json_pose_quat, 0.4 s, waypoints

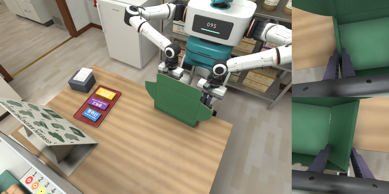R 432 -87 850, 14 5 -99, -4 -100 -5, 54. L 468 132 853, 26 0 -97, -4 -100 -1, 9. Base. Camera 1057 177 1620, -52 -36 -77, -53 85 -4
{"right": {"position": [0.432, -0.087, 0.850], "rotation": [0.026, -0.997, 0.022, -0.068], "gripper": 0.054}, "left": {"position": [0.468, 0.132, 0.853], "rotation": [0.003, -0.991, 0.020, -0.130], "gripper": 0.009}, "base": [0.000, 0.000, 0.000]}

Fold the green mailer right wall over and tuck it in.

{"right": {"position": [0.432, -0.100, 0.842], "rotation": [-0.095, -0.993, 0.015, -0.068], "gripper": 0.032}, "left": {"position": [0.468, 0.131, 0.852], "gripper": 0.000}}
